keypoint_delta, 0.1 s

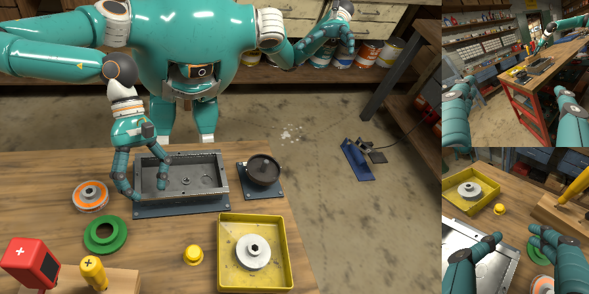R -79 545 335, 29 69 -66, -79 -22 -57, 43, tips 0 -30 145, 12 29 147, -12 30 147. L 372 468 816, -44 7 -89, -82 37 43, 126, tips 0 75 145, 12 -74 147, -12 -74 147. Base. Camera 665, 10 76 64, 99 -13 0

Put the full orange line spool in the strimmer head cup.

R459498516493503495481501498t500500500i500500500m500500500 L500500500
